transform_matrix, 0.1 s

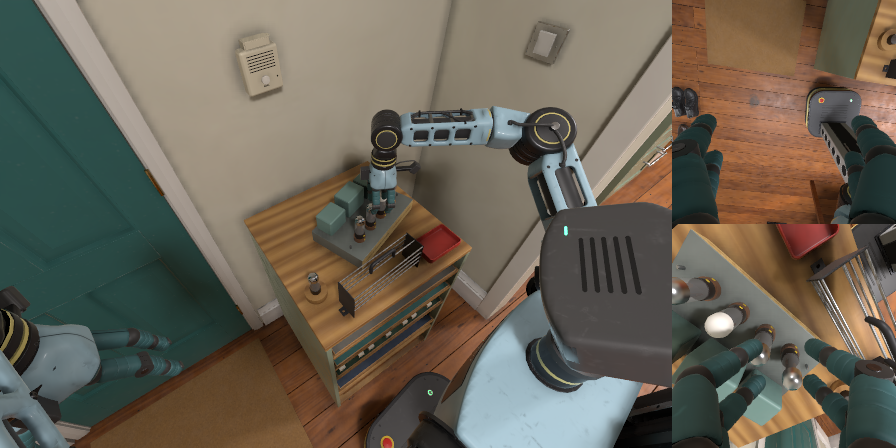R 513 -167 990, 0 1 -100, -80 60 1, 35, tips 19 -26 131, 19 25 131, -19 25 131, -19 -25 131. L 369 434 1227, 0 0 -100, 0 -100 0, 112, tips 19 66 131, 19 -66 131, -19 -66 131, -19 66 131. Base. Camera 142 282 1592, 50 -40 -77, -66 -75 -4
right matrix: -0.601 -0.799 -0.004 0.513 -0.799 0.601 0.010 -0.167 -0.006 0.009 -1.000 0.990; gripper: 0.035; thumb: 0.019 -0.026 0.131; index: 0.019 0.025 0.131; middle: -0.019 0.025 0.131; ring: -0.019 -0.025 0.131
left matrix: 1.000 0.000 -0.001 0.369 0.000 -1.000 -0.001 0.434 -0.001 0.001 -1.000 1.227; gripper: 0.112; thumb: 0.019 0.066 0.131; index: 0.019 -0.066 0.131; middle: -0.019 -0.066 0.131; ring: -0.019 0.066 0.131
base: 0.000 0.000 0.000

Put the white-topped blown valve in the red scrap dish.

right matrix: -0.782 -0.623 0.006 0.558 -0.623 0.782 0.000 -0.207 -0.005 -0.003 -1.000 0.977; thumb: 0.019 -0.025 0.131
